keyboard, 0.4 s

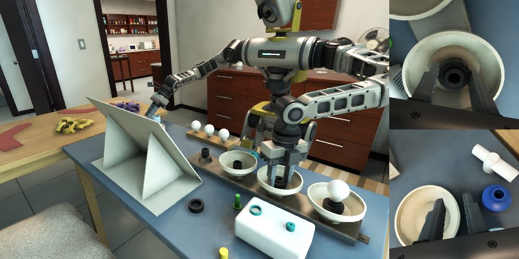R -250 367 1039, -61 72 -33, -49 0 87, 27. L 225 383 498, 0 100 0, 97 0 26, 41. Base. Camera 450, -1 40 92, 100 4 0

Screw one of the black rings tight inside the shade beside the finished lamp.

L> e48 x5
